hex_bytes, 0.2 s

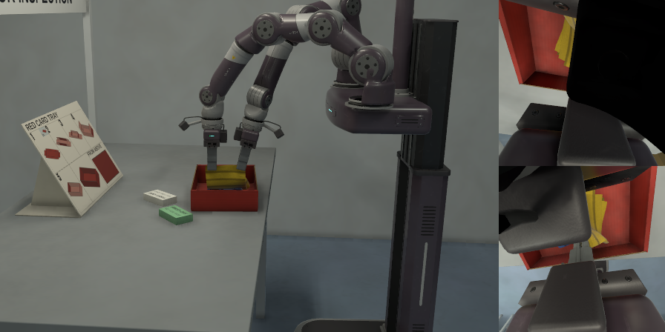R -19 481 1787, -24 97 0, -2 -1 100, 3. L -111 483 1785, -1 100 1, 3 1 -100, 2. Base. Camera 580, 0 26 97, 100 -1 0

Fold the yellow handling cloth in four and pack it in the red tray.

7F676B834800800800F477FA897841800800800F50800800800
